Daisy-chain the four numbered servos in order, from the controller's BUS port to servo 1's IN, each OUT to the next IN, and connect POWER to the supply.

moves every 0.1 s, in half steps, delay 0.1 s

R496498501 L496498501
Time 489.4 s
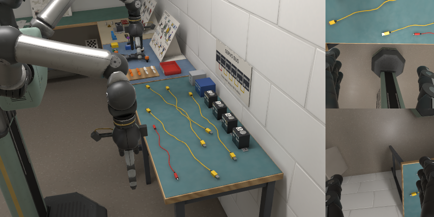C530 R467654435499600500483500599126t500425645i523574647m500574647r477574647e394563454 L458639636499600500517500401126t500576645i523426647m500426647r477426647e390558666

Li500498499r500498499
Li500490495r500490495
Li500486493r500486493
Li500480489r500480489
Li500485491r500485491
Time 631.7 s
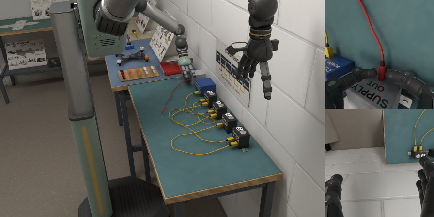C530 R564613478499600500477500597126t500425645i523574647m500574647r477574647e489522491 L520713705511586450483551584015t500520627i523400631m500487630r477397628e454602736

L474480505t500500501i500499499
Lt500498501i500499499r500499500
Lr500500501
Lr500500501
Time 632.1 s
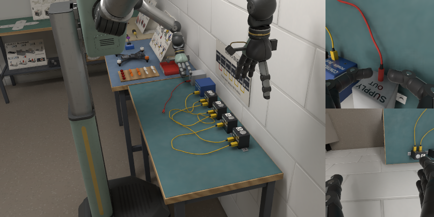C530 R563613478499600500477500597126t500425645i523574647m500574647r477574647e489522491 L515710706511586450483551584021t500521628i523398630m500482630r477397628e448599740

L495498498500502500500t500501500m500498500
L482496479503514501500
L469494458506528500500
L464494445508534499500t500501500r500499499e520486495
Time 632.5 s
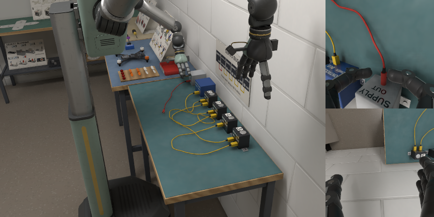C530 R563613478499600499476500597126t500425645i523574647m500574647r477574647e489522491 L513710703506587451489550586023t500521629i523398630m500480630r477398630e449599740

L463494443511534501500
L463492441511536501500
L461492442508536499500
L461494443508534499500
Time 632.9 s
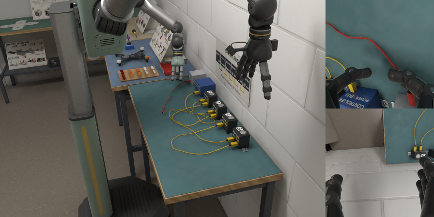C530 R563613478499600500476500597126t500425645i523574647m500574647r477574647e489522491 L505708690494590457512543589024t500521628i523398629m500480630r477399630e452596739

L461494443508536499500
L461492443508536497500
L461492442508536497500
L461494442507534496500
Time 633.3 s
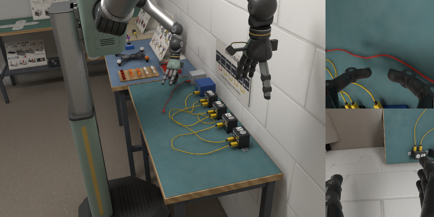C530 R563613478499600500476500597126t500425645i523574647m500574647r477574647e489522491 L497707678485593466537537585024t500521628i523398629m500480630r477399630e457596737

L461494443509534495500
L464496445509536495500
L471496447507536496500e548500469
L477498446507534496500
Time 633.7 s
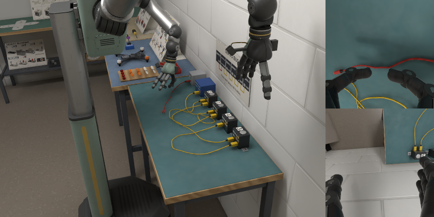C530 R563613478499600500476500597126t500425645i523574647m500574647r477574647e489522491 L490706666481595476560531574024t500521628i523398629m500480630r477399630e464597733

L482502449506534494500
L487504450506536494500
L492506452506536494500
L494506451504534492500
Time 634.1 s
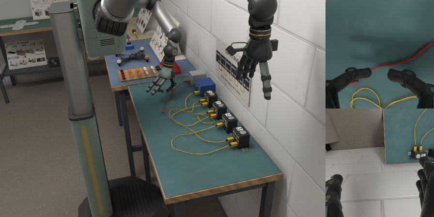C530 R563613478499600500476500597126t500425645i523574647m500574647r477574647e489522491 L487707655480597486579524557024t500521628i523398629m500480630r477399630e474598724

L494506451504534492500
L493506454504536492500
L493506454503536490500
L494506453503534490500
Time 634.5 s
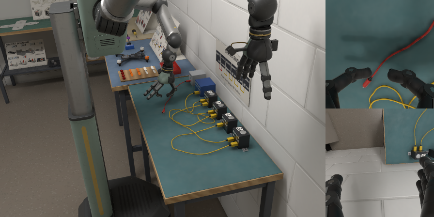C530 R563613478499600500476500597126t500425645i523574647m500574647r477574647e489522491 L486709644483598494592518534024t500521628i523398629m500480630r477399630e484601713

L494506451501534491500
L494508453501536491500
L493508456501534491500
L493506454501534491500e527502442
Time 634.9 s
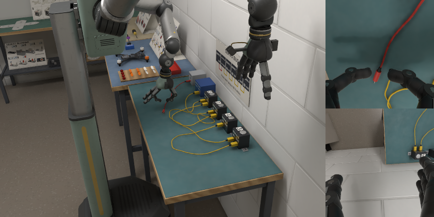C530 R563613478499600500476500597126t500425645i523574647m500574647r477574647e489522491 L486710634489599499599511508024t500521628i523398629m500480630r477399630e491603701

L494504458499532490500
L497502473500520494500
hold
hold
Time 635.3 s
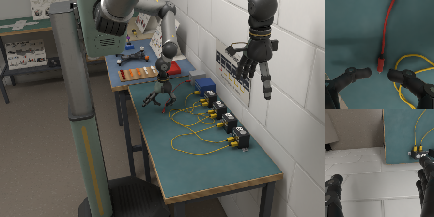C530 R563613478499600500476500597126t500425645i523574647m500574647r477574647e489522491 L485712626494600501599506490024t500521628i523398629m500480630r477399630e495604690

hold
hold
hold
L499518504498504501500
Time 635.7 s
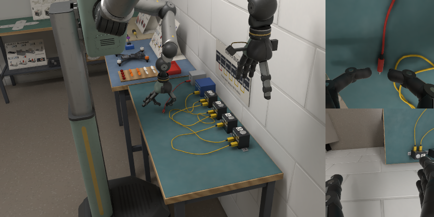C530 R563613478499600500476500597126t500425645i523574647m500574647r477574647e489522491 L485712627494600501599506490024t500521628i523398629m500480630r477399630e495604690

L499536511497506499500
L500540513
L498532507
L499526503500500500500
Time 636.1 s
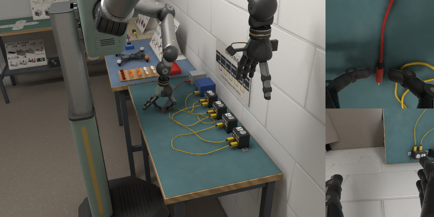C530 R563613478499600500477500597126t500425645i523574647m500574647r477574647e489522491 L486719628494600500599506487024t500521628i523398629m500480630r477399630e493607691

L497520499
L496514493
L493512486t500502503
L491514480t500502504
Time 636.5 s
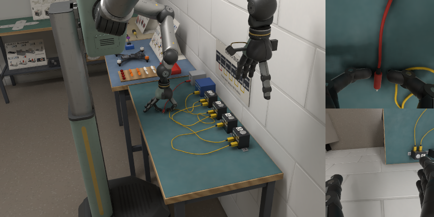C530 R563613478499600500476500597126t500425645i523574647m500574647r477574647e489522491 L486721628495600501599505487023t500520626i523398629m500480629r477399630e493609690

L490514478t500500502i500501501m500503500r500499499
L490512478t500496501i500504504m500508498r500502502
Lt500493499i500506505m500514494r500505504
Lt500493500i500507505m500513495r500507506
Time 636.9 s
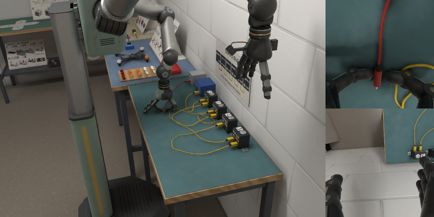C530 R563613479499600499476500597126t500425645i523574647m500574647r477574647e490522491 L486721626495600500599505488016t500518624i523399631m500484627r477400632e493610688

Lt500496501i500509507m500506498r500508506
Lt500506506i500496496m500488507r500496496
Lt500508506m500486507r500494494
L491502492t500509507i500494494m500485506r500496496
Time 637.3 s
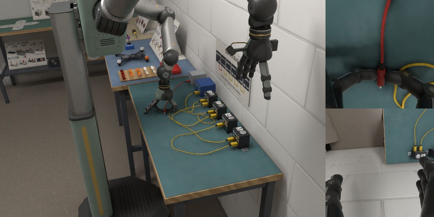C530 R563613478499600500477500597126t500425645i523574647m500574647r477574647e489522491 L486721626494600501599506488011t500516624i523402633m500487628r477401632e493610688

L491482492t500510507i500494494m500487505r500497498
L494460494t500509507i500497497m500490504
L498442501t500504503m500501500
L499446504t500499499m500505498r500501501
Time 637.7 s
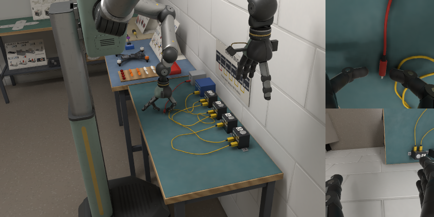C530 R563613478499600500477500597126t500425645i523574647m500574647r477574647e489522491 L485716624494600500599506487033t500525631i523401633m500474633r477396628e494609688

L500480506t500496498i500498498
L498506507t500496498i500498498
Li500498498
Lt500499499m500501500
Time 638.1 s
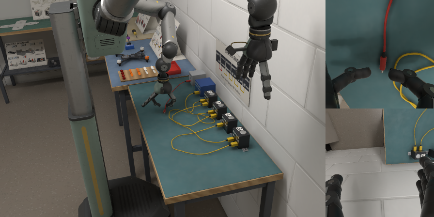C530 R563613478499600500476500597126t500425645i523574647m500574647r477574647e489522491 L485712626494600500599506487025t500522630i523404635m500479631r477397629e495605690

L498500501i500496497
hold
L501506502
L503522503502500499500i500496496e502506489
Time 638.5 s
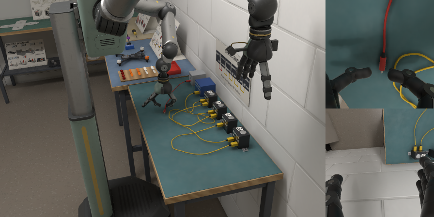C530 R563613478499600500476500597126t500425645i523574647m500574647r477574647e489522491 L485712625494600500599506487024t500522629i523402633m500480631r477397629e495605690

L505532502i500496496
L503532501
L498526501500498500500
L498522501
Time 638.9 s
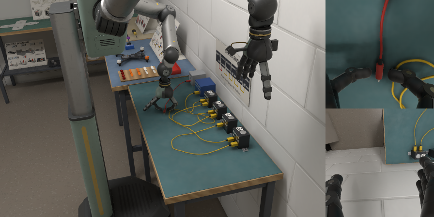C530 R563613478499600500476500597126t500425645i523574647m500574647r477574647e489522491 L487719626494600501599506487024t500522629i523401633m500480631r477397629e494608688

L498516501
L496510501
L494508502
Lt500502503
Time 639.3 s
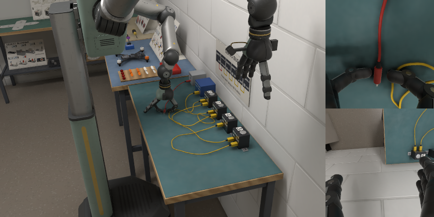C530 R563613478499600500476500597126t500425645i523574647m500574647r477574647e489522491 L487721626495600501599505488023t500520626i523401633m500480631r477397629e494609687

Lt500502504
L494500502
L494480502t500503505
L494460502
L498446501t500501501
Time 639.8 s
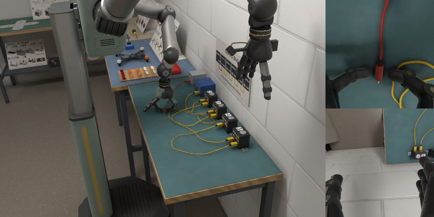C530 R563613478499600500476500597126t500425645i523574647m500574647r477574647e489522491 L487718626494600501599506488025t500522630i523401633m500480631r477397629e494609688

L499452503t500499499
L498482505t500499498
L498506505498500501500
Lt500499499
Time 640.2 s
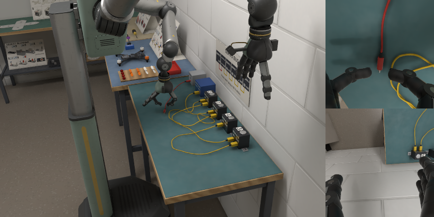C530 R563613478499600500476500597126t500425645i523574647m500574647r477574647e489522491 L486711626494600501599506488025t500522630i523401633m500480631r477397629e495604690

L499502503
hold
hold
L497516499
L497532497
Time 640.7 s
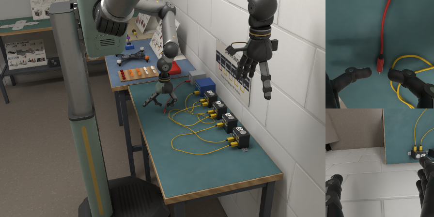C530 R563613478499600500476500597126t500425645i523574647m500574647r477574647e489522491 L487712626494600500599506488024t500522629i523401633m500480631r477397629e495605690

L497534499
L498530501
L498524501
L496518501
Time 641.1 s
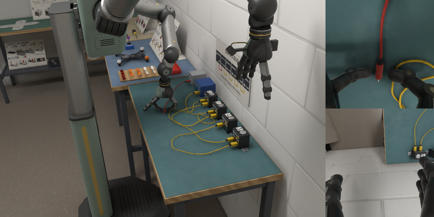C530 R563613478499600500476500597126t500425645i523574647m500574647r477574647e489522491 L487719626494600501599506488024t500522629i523401633m500480631r477397629e494609689

L496512501
hold
Lt500502503
hold
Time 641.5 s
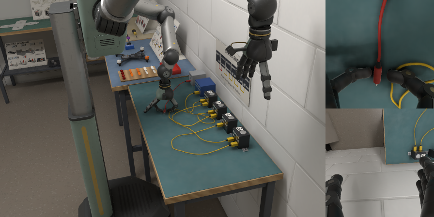C530 R563613478499600500476500597126t500425645i523574647m500574647r477574647e489522491 L487721626495600500599505488022t500520627i523401633m500480631r477397629e493610689

L492502503t500503504
L492472503e509480497
L494446502t500503504
L499452503t500501501
L498476505t500499499
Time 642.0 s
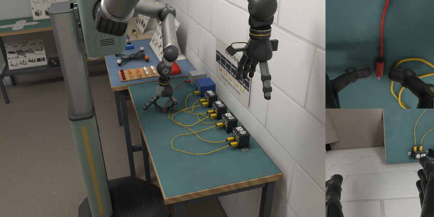C530 R563613478499600500476500597126t500425645i523574647m500574647r477574647e489522491 L487715626494600500599506488025t500523630i523401633m500480631r477397629e495606689

hold
hold
L499498503
hold
hold
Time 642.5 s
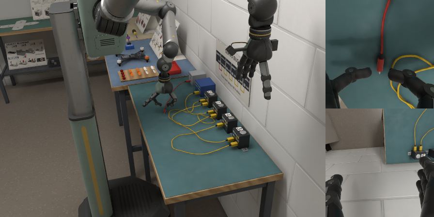C530 R563613478499600500476500597126t500425645i523574647m500574647r477574647e489522491 L487712626494600500599506488024t500522629i523401633m500480631r477397629e495604690

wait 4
L496516501
L497532499
L497534499
L497530499
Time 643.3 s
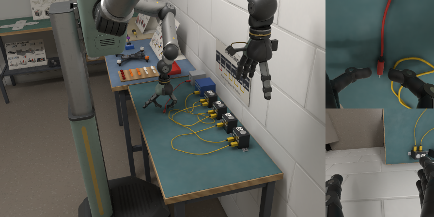C530 R563613478499600500476500597126t500425645i523574647m500574647r477574647e489522491 L486715626494600501599506488024t500522629i523401633m500480631r477397629e495606689

L498526501
L496520501
L494512502
hold
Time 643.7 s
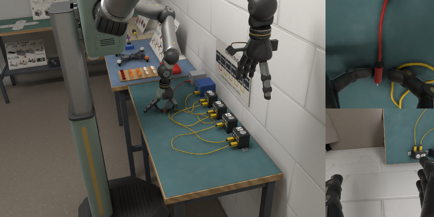C530 R563613478499600500476500597126t500425645i523574647m500574647r477574647e489522491 L487720626494600500599506488023t500521627i523401633m500480631r477397629e493609688

L492508503
Lt500502503
L492502503
L492474503t500502504
L494446502
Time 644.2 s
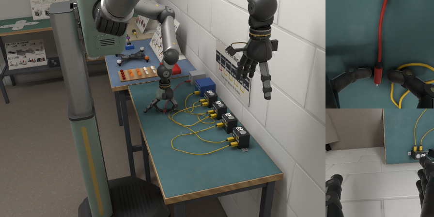C530 R563613478499600500476500597126t500425645i523574647m500574647r477574647e489522491 L487720626495600500599505488023t500521627i523401633m500480631r477397629e493609689

L499450503t500500501
L499474504t500499499
hold
hold
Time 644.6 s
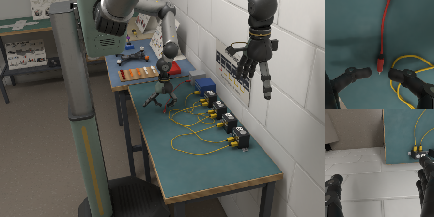C530 R563613478499600500476500597126t500425645i523574647m500574647r477574647e489522491 L486712626494600500599506488025t500522630i523401633m500480631r477397629e495605691

hold
L497516499
L497532499502502499500
L497534499
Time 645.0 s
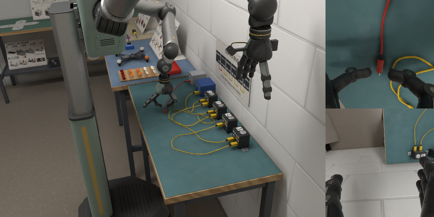C530 R563613478499600500476500597126t500425645i523574647m500574647r477574647e489522491 L486714626494600501599506488024t500522629i523401633m500480631r477397629e495606690

L498530501
L498524501
L498520501
hold
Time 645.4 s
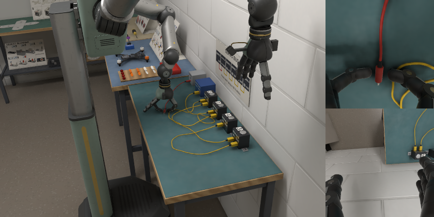C530 R563613478499600500476500597126t500425645i523574647m500574647r477574647e489522491 L487720626494600501599506487023t500521628i523401633m500480631r477397629e494610688

L494508502
hold
Lt500502503
L494500502
L494472502t500503504
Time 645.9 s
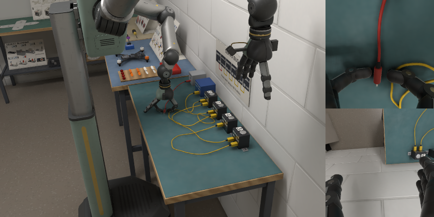C530 R563613478499600500476500597126t500425645i523574647m500574647r477574647e489522491 L487720626495600501599505487023t500520627i523401633m500480631r477397629e493610688

L494446502e515464506
L498452505t500501501
L498474505t500500499
L498490505498500501500t500499499
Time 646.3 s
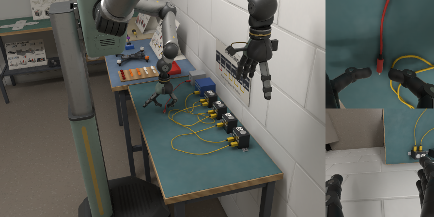C530 R563613478499600500476500597126t500425645i523574647m500574647r477574647e489522491 L487712626494600501599506487025t500522630i523401633m500480631r477397629e495605689

hold
hold
hold
L495514491
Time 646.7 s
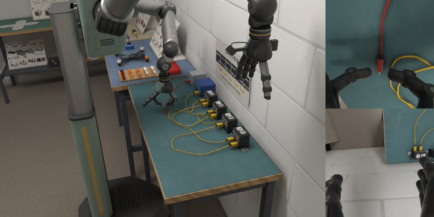C530 R563613478499600500476500597126t500425645i523574647m500574647r477574647e489522491 L487711627494600500599506487024t500522629i523401633m500480631r477397629e495604691

L493530481503500501500
L495534485
L498530494
L498524501
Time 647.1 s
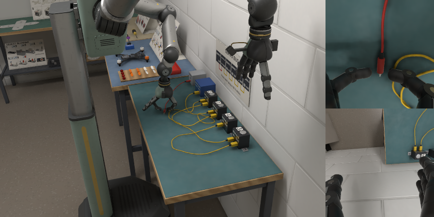C530 R563613478499600500476500597126t500425645i523574647m500574647r477574647e489522491 L486717624493600502599507487024t500522629i523401633m500480631r477397629e495608686

L497520503
L497514510
L495512516
L496510518t500501502
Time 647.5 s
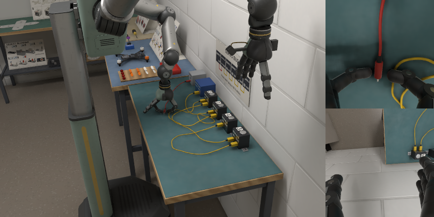C530 R563613478499600500476500597126t500425645i523574647m500574647r477574647e489522491 L487720624494600501599506487023t500521627i523401633m500480631r477397629e494610686

L495510516501498502500
L495510516t500502503
Lt500502504
L495504516
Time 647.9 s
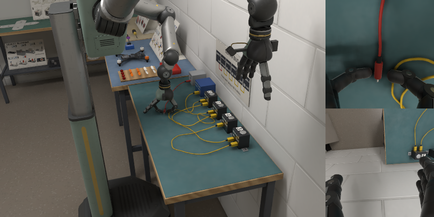C530 R563613478499600500477500597126t500425645i523574647m500574647r477574647e489522491 L487720624494600500599506487023t500521627i523401633m500480631r477397629e494610687

L495476516
L496448514t500502504
L500450506t500501501
L499472504500500500500t500499499
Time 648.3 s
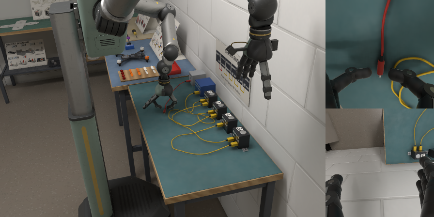C530 R564613479499600499476500597126t500425645i523574647m500574647r477574647e489522491 L486713626494600501599506488025t500523631i523401633m500480631r477397629e494607689

L497490503t500499498
hold
hold
hold
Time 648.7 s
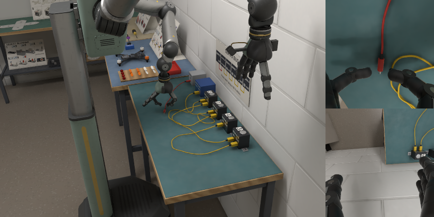C530 R563613478499600500476500597126t500425645i523574647m500574647r477574647e489522491 L486711626494600501599506488024t500522629i523401633m500480631r477397629e495605690

L498516501
L499532498
L497536499
L498530501499500498500
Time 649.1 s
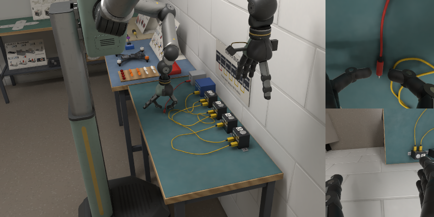C530 R563613478499600500476500597126t500425645i523574647m500574647r477574647e489522491 L487716626493600501599507488024t500522629i523401633m500480631r477397629e494607689

L498524501
L496520501
hold
L494508502
